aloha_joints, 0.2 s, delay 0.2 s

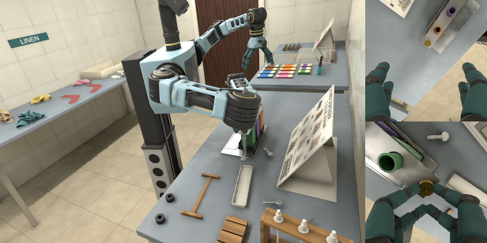R joints 80 26 -97 126 -104 86 -15, 296 -26 150, 0 0 -100, 44 -90 0, 17, tips 19 -16 130, 19 17 130, -19 6 126, -19 -4 126. L joints 121 72 -99 122 -72 102 -108, 378 278 347, 0 0 -100, -93 -36 0, 112, tips 19 66 131, 19 -67 131, -19 -66 131, -19 66 131. Torso joints 758. Base. Camera 365 -917 686, -30 84 -46, 95 25 -17
[2.106, 1.263, -1.736, 2.130, -1.254, 1.776, -1.890, 1.00, 0.019, 0.066, 0.131, 0.019, -0.067, 0.131, -0.019, -0.066, 0.131, -0.019, 0.066, 0.131, 1.397, 0.451, -1.694, 2.199, -1.817, 1.502, -0.259, 0.15, 0.019, -0.016, 0.130, 0.019, 0.017, 0.130, -0.019, 0.006, 0.126, -0.019, -0.004, 0.126, 0.758, 0.000, 0.000, 0.000]

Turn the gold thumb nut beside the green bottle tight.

[2.107, 1.263, -1.736, 2.132, -1.254, 1.777, -1.888, 1.00, 0.019, 0.066, 0.131, 0.019, -0.067, 0.131, -0.019, -0.066, 0.131, -0.019, 0.065, 0.131, 1.310, 0.391, -1.618, 2.149, -1.853, 1.580, 0.753, 0.03, 0.019, -0.011, 0.128, 0.019, 0.009, 0.127, -0.019, 0.001, 0.123, -0.019, 0.000, 0.123, 0.758, 0.000, 0.000, 0.000]
